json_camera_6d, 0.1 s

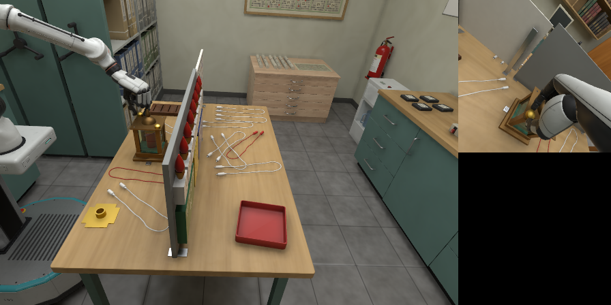R -406 -186 1206, -5 87 49, 100 3 3, 11, tips 21 43 176, 22 88 178, 9 63 99, -14 58 88, -31 58 80. Base. Camera 753, 6 -82 -57
{"arm": {"position": [-0.406, -0.186, 1.206], "rotation": [-0.011, -0.493, 0.870, 0.999, 0.034, 0.032], "gripper": 0.011, "thumb": [0.021, 0.043, 0.176], "index": [0.022, 0.088, 0.178], "middle": [0.009, 0.063, 0.099], "ring": [-0.014, 0.058, 0.088], "little": [-0.031, 0.058, 0.080]}, "base": [0.000, 0.000, 0.000]}

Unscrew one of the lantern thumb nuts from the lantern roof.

{"arm": {"position": [-0.406, -0.186, 1.206], "rotation": [-0.011, -0.493, 0.870, 0.999, 0.034, 0.032], "gripper": 0.000, "thumb": [0.021, 0.061, 0.172], "index": [0.025, 0.070, 0.173], "middle": [0.009, 0.063, 0.099], "ring": [-0.014, 0.058, 0.088], "little": [-0.030, 0.058, 0.079]}, "base": [0.000, 0.000, 0.000]}
